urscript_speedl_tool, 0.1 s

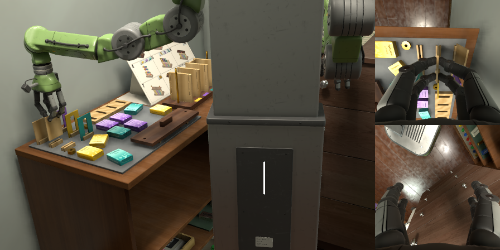R 451 523 1476, 0 100 0, -32 0 95, 126, tips 18 -74 147, 18 74 147, -18 74 147, -18 -74 147. L -486 557 1386, -1 100 0, -84 -1 54, 0, tips 18 7 145, 18 -7 146, -18 -8 146, -18 6 146. Base. Camera 672, -3 41 91, 100 7 0

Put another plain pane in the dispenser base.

speedl(in_tool([0.000, 0.000, 0.000, 0.00, 0.00, 0.00]), a=5) # right
rq_move(0) # right
set_thumb([0.000, 0.000, 0.000]) # right
set_index([0.000, 0.000, 0.000]) # right
set_middle([0.000, 0.000, 0.000]) # right
set_ring([0.000, 0.000, 0.000]) # right
speedl(in_tool([-0.152, -0.077, -0.142, 0.03, -0.04, 0.24]), a=5) # left
rq_move(255) # left
set_thumb([0.000, 0.000, 0.000]) # left
set_index([0.000, 0.000, 0.000]) # left
set_middle([0.000, 0.000, 0.000]) # left
set_ring([0.000, 0.000, 0.000]) # left
set_base([0.000, 0.000, 0.00])
